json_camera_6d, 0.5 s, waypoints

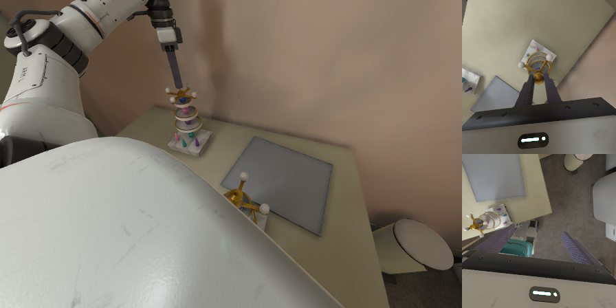R 308 76 51, 0 66 75, 71 53 -46, 128. L -199 -270 580, 0 66 75, -35 -70 62, 26. Base. Head 45 49. Camera 562, 0 -66 -75
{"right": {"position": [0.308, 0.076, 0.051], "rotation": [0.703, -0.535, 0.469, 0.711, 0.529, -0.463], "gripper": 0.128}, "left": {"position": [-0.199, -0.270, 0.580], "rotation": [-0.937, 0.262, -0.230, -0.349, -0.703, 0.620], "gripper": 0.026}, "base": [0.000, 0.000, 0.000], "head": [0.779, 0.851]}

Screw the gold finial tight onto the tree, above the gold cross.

{"right": {"position": [0.309, 0.077, 0.051], "rotation": [0.703, -0.535, 0.469, 0.711, 0.529, -0.463], "gripper": 0.128}, "left": {"position": [-0.199, -0.261, 0.588], "rotation": [-0.939, 0.257, -0.229, -0.344, -0.709, 0.616], "gripper": 0.001}, "base": [0.000, 0.000, 0.000], "head": [0.779, 0.851]}
